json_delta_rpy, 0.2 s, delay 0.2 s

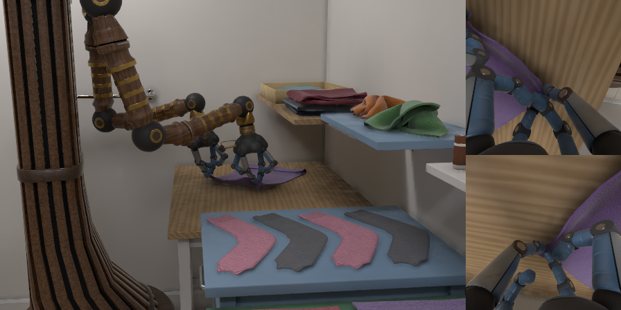R 623 -83 784, 15 -10 -98, 77 64 5, 2, tips 0 -7 177, 34 0 132, 0 15 180, -34 0 133. L 471 75 788, 15 -8 -98, -74 -67 -6, 2, tips 0 13 183, 35 0 132, -1 -9 178, 20 0 144. Camera 46 -1943 1282, 25 95 -20, 97 -26 -1

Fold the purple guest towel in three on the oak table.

{"right": {"position": {"x": -15.9, "y": -8.1, "z": 3.3}, "rotation": {"roll": 1.5, "pitch": 0.8, "yaw": -1.6}, "grip": 0.00}, "left": {"position": {"x": -10.0, "y": -3.1, "z": 1.7}, "rotation": {"roll": 0.3, "pitch": 0.3, "yaw": -2.2}, "grip": 0.00}}
